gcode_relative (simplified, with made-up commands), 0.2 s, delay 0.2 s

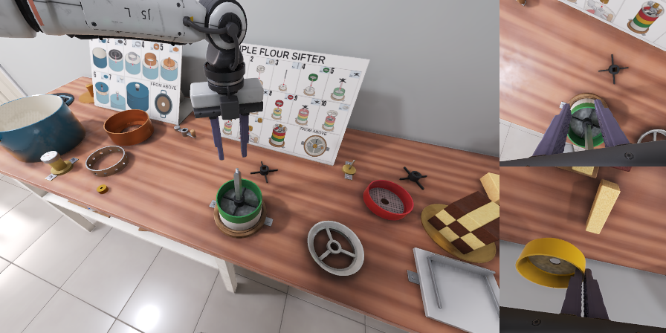R 571 -716 937, 63 -13 -76, 19 98 0, 5. L 495 59 955, 0 0 -100, 22 -97 0, 44. Base. Camera 149 3 1288, 67 3 -74, 4 -100 0

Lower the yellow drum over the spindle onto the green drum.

T1 G91 G1 X1.4 Y43.1 Z10.7 A0.2 B-0.1 C8.3 S0.0
T2 G91 G1 X11.8 Y25.5 Z6.0
